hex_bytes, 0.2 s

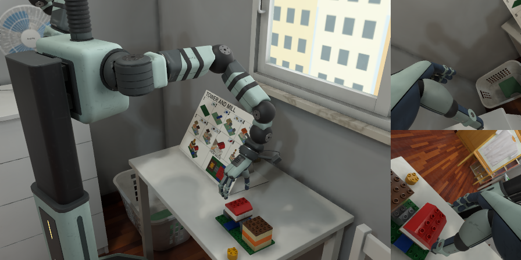R 122 663 928, 1 100 -1, -88 0 -48, 73, tips 12 -3 104, 20 82 105, 5 82 105, -8 34 55. L -479 325 1486, 0 100 0, -67 0 -75, 81, tips 13 10 103, 18 -89 104, 3 -90 105, -11 -90 102. Base. Camera 792, -1 43 90, 100 1 0

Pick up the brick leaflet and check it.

7DB80C7EC80380A80017C8008008008008008008008008008008008007CF7FE8108008008000008008008008008008008008008008008008007F9729830
